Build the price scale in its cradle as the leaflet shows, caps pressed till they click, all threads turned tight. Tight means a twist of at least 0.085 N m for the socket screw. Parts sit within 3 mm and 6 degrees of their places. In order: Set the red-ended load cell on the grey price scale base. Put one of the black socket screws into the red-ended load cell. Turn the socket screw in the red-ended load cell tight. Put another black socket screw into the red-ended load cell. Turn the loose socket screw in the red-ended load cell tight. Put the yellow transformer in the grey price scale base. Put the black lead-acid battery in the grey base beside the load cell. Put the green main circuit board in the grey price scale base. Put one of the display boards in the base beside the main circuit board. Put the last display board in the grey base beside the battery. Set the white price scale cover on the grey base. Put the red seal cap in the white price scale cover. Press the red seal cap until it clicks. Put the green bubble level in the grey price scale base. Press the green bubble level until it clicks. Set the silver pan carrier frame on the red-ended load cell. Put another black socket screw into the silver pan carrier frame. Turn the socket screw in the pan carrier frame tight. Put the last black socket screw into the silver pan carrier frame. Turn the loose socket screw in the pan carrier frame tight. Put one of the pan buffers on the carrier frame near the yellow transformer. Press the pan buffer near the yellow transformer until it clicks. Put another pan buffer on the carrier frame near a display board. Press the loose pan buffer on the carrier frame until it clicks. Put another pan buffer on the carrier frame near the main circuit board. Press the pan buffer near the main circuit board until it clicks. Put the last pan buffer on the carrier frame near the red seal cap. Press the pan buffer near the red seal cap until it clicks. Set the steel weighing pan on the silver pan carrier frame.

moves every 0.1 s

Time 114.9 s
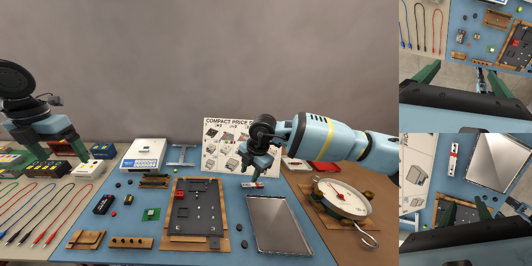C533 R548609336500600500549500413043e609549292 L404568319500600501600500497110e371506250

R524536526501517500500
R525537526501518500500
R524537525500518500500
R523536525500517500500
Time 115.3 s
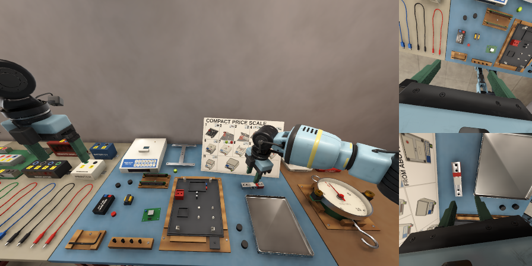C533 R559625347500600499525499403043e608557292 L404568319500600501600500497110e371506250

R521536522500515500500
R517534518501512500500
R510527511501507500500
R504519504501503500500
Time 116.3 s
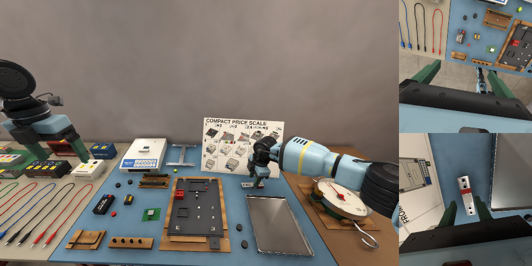C533 R566642355500600500506500400043e605565293 L404568319500600501600500497110e371506250

R500508496
R500513496
R500515498
R499514499
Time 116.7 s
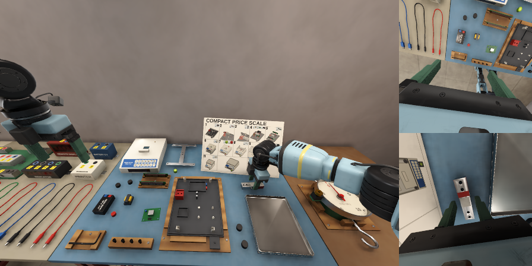C533 R566647354500600500506500400043e604568292 L404568319500600501600500497110e371506250

R499511500
R500506500
hold
hold
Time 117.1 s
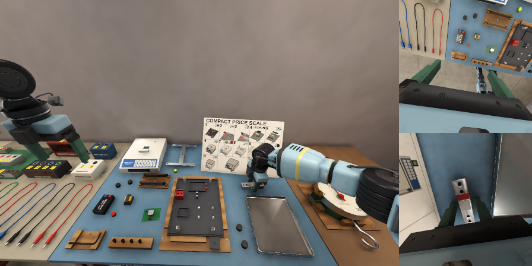C533 R566650354500600500506500400043e604569293 L404568319500600501600500497110e371506250

R500500500500500500460
R500500500500500500460
R500500500500500500461
hold
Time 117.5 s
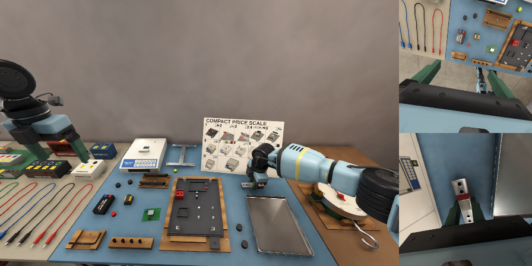C533 R566650354500600500506500400024e604569293 L404568319500600501600500497110e371506250

hold
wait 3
R500492500500501500500
R499485500500503500500
R494481499500507500500
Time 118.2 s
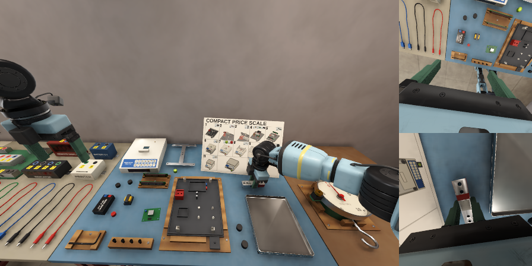C533 R566646354500600500503500400024e605568292 L404568319500600501600500497110e371506250

R488482497499513500500
R482486497499521500500
R477492496500526500500
R475496494500529500500
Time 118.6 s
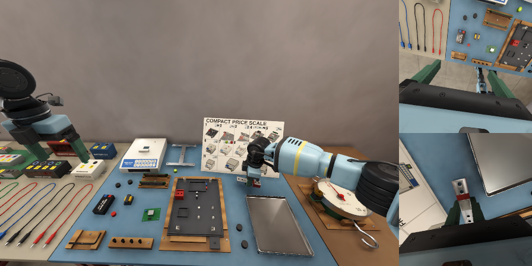C533 R558641352500600500471500404024e603566294 L404568319500600501600500497110e371506250

R474495494500530500500
R474495495500531500500
R474495495500531500500
R473495495500531500500
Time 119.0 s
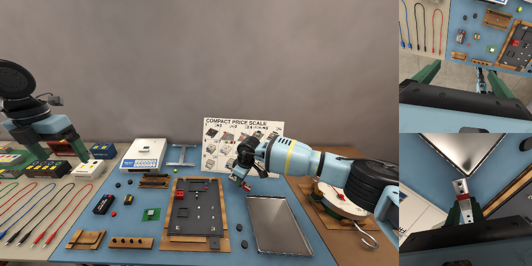C533 R546639350500600500431500427024e598566296 L404568319500600501600500497110e371506250

R474496495499531500500e486497506
R474496495499531500500
R475495495500530500500
R475495495500530500500
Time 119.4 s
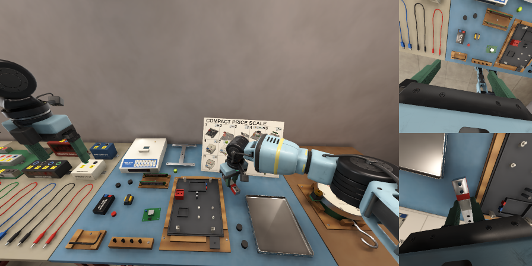C533 R535637348500600499406500465024e592565299 L404568320500600501600500497110e371506250

R474495495500531500500
R474495495500531500500
R475495495500531500500
R474495495500531501500
